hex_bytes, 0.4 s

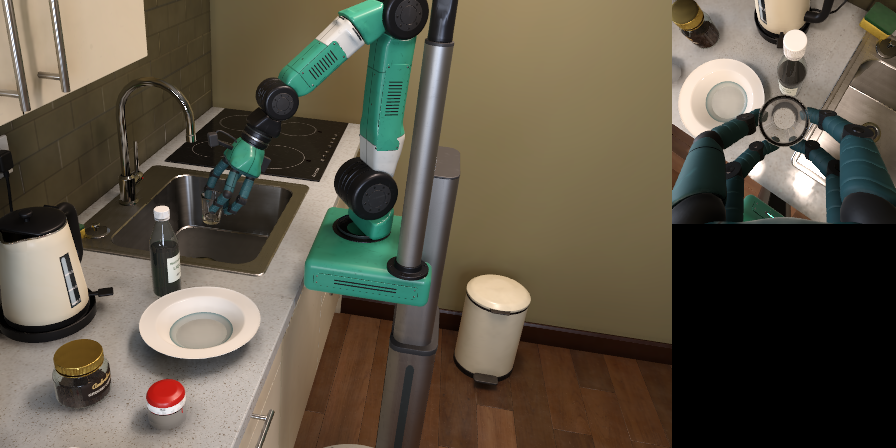R -206 579 1157, -45 87 -20, -39 1 92, 38, tips 18 -26 146, 18 27 146, -18 12 143, -18 -12 143. Camera 953, 3 47 88, 100 -7 0

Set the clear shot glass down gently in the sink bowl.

750CB681A64E803B0BD12800800800800800800800800800800800800
